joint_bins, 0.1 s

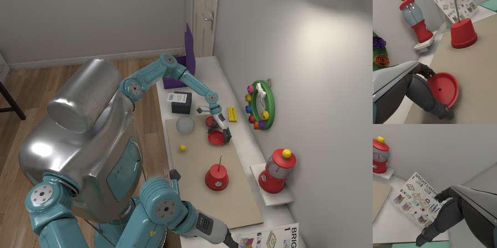R joints 97 40 -49 107 67 -111 53, 499 -210 414, 0 0 -100, 100 0 0, 96, tips 15 -12 123, 21 106 124, 4 106 125. L joints 45 80 -68 88 125 -33 -44, 432 423 35, -7 -23 -97, -90 43 -3, 91, tips 18 9 123, 23 -100 124, 4 -95 125. Torso joints 330. Base. Camera 499 -402 1051, -19 64 -75, 96 29 0

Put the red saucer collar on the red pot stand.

128 128 128 128 128 128 128 255 128 128 128 128 128 128 128 128 128 130 130 129 131 126 127 132 203 128 128 128 128 128 128 128 128 128 128 128 128 128
